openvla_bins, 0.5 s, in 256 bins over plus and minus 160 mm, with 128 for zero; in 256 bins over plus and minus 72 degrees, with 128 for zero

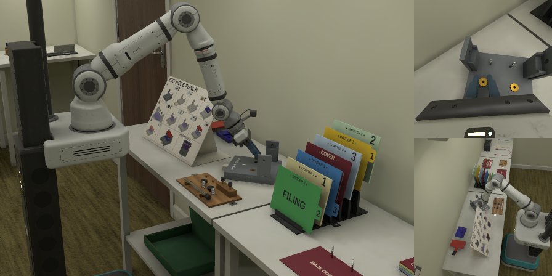R 194 62 2127, 61 76 23, -6 34 -94, 19. Base. Camera 850, 0 -94 -34

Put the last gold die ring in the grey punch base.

129 129 128 128 128 128 32 128 128 128
